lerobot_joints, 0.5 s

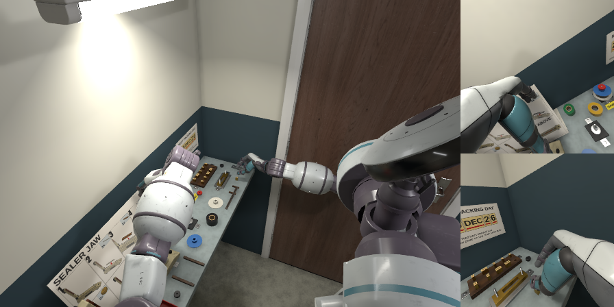R joints -17 41 18 115 1 -46 98, 542 -594 938, 69 13 -71, 37 -91 19, 10, tips 22 37 153, 23 80 155, 9 54 92. L joints 84 20 -76 102 44 -93 74, 687 -95 1150, 0 0 -100, -100 0 0, 119, tips 21 13 152, 30 -130 154, 6 -130 154. Torso joints 568. Base. Camera 224 475 1884, 26 -75 -60, -94 -34 1
{"right_j1.pos": -17.1, "right_j2.pos": 40.5, "right_j3.pos": 17.6, "right_j4.pos": 114.8, "right_j5.pos": 1.0, "right_j6.pos": -46.0, "right_j7.pos": 98.4, "right_grip.pos": 8, "right_thumb_x.pos": 21.7, "right_thumb_y.pos": 36.7, "right_thumb_z.pos": 152.8, "right_index_x.pos": 23.3, "right_index_y.pos": 79.9, "right_index_z.pos": 155.0, "right_middle_x.pos": 8.9, "right_middle_y.pos": 54.4, "right_middle_z.pos": 92.3, "left_j1.pos": 84.1, "left_j2.pos": 20.3, "left_j3.pos": -75.7, "left_j4.pos": 101.9, "left_j5.pos": 43.9, "left_j6.pos": -93.1, "left_j7.pos": 74.2, "left_grip.pos": 100, "left_thumb_x.pos": 21.4, "left_thumb_y.pos": 13.5, "left_thumb_z.pos": 151.9, "left_index_x.pos": 30.0, "left_index_y.pos": -129.6, "left_index_z.pos": 153.6, "left_middle_x.pos": 5.8, "left_middle_y.pos": -130.1, "left_middle_z.pos": 154.5, "t1.pos": 568.3, "forward.pos": 0.0, "left.pos": 0.0, "turn_left.pos": 0.0}

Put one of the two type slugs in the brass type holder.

{"right_j1.pos": -12.2, "right_j2.pos": 39.4, "right_j3.pos": 18.9, "right_j4.pos": 112.4, "right_j5.pos": 9.6, "right_j6.pos": -52.8, "right_j7.pos": 74.8, "right_grip.pos": 9, "right_thumb_x.pos": 21.8, "right_thumb_y.pos": 36.6, "right_thumb_z.pos": 152.8, "right_index_x.pos": 23.1, "right_index_y.pos": 80.1, "right_index_z.pos": 155.0, "right_middle_x.pos": 8.9, "right_middle_y.pos": 54.5, "right_middle_z.pos": 92.0, "left_j1.pos": 84.1, "left_j2.pos": 20.3, "left_j3.pos": -75.6, "left_j4.pos": 102.0, "left_j5.pos": 43.9, "left_j6.pos": -93.2, "left_j7.pos": 74.2, "left_grip.pos": 100, "left_thumb_x.pos": 21.3, "left_thumb_y.pos": 13.5, "left_thumb_z.pos": 151.9, "left_index_x.pos": 30.0, "left_index_y.pos": -129.5, "left_index_z.pos": 153.6, "left_middle_x.pos": 5.8, "left_middle_y.pos": -130.1, "left_middle_z.pos": 154.5, "t1.pos": 568.2, "forward.pos": 0.0, "left.pos": 0.0, "turn_left.pos": 0.0}
